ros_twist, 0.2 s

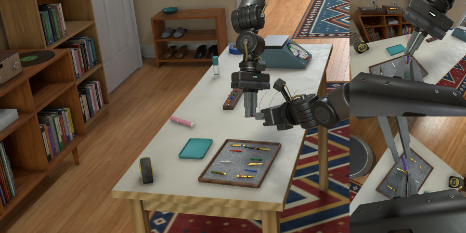R 515 -340 169, 30 35 -89, 95 -1 32, 6. L 512 -282 181, 11 -94 -34, -99 -8 -9, 14. Camera 1341 1045 878, -36 -85 -40, -89 43 -12

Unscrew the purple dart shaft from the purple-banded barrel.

right_twist: {linear: {x: 0.000, y: 0.000, z: 0.000}, angular: {x: 0.00, y: 0.00, z: 0.00}}
right_gripper: {position: 0.000}
left_twist: {linear: {x: 0.001, y: -0.001, z: -0.003}, angular: {x: 0.08, y: -0.65, z: -0.24}}
left_gripper: {position: 0.000}
